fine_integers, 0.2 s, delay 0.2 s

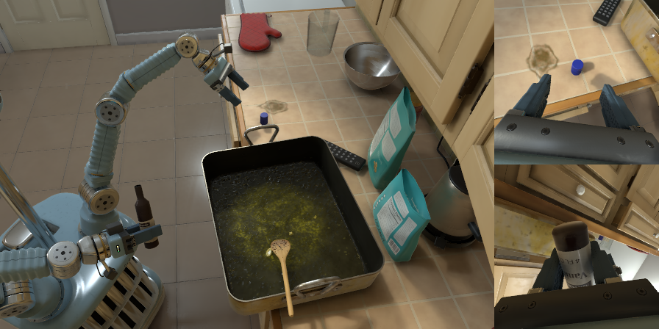R 445 58 925, 54 82 -19, -76 37 -54, 40. L 459 565 1013, 73 11 -67, 14 -99 0, 74. Camera 902 -344 1820, -27 60 -75, 91 42 0
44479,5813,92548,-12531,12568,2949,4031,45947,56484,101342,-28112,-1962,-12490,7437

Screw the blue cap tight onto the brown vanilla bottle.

44489,5820,92560,-12524,12568,2957,3095,49650,56911,97976,-28117,-1954,-12488,7235
